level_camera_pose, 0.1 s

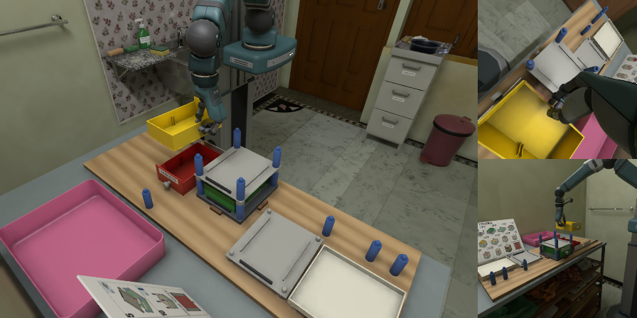R -94 423 677, -48 81 34, 62 59 -52, 6, tips 15 33 124, 24 54 125, 6 54 125. Base. Camera 1486, 1 63 78, 100 -2 0
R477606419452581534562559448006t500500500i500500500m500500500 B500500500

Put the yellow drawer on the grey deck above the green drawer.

R488602416452581535562559448000t501505498i500499499m500497499
